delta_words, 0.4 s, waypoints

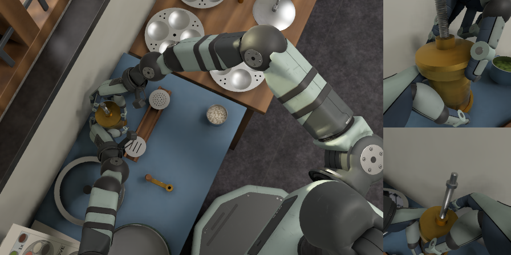R -205 1171 321, -18 82 -54, -95 0 31, 66, tips 12 -1 105, 20 78 107, 5 76 105, -9 34 51. L -205 1256 317, 31 74 60, 89 -1 -45, 64, tips 13 -1 105, 19 -77 106, 7 -77 105, -9 -36 46. Base. Camera 1272, 1 97 23, 100 -1 0

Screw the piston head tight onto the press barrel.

R right 4 down 1 near 2 cw 42 close 15t500506501i500499500m500497500r500500500 L right 0 tipaway 0 close 16t503460494i498519499m500520497r500500500 B500500500
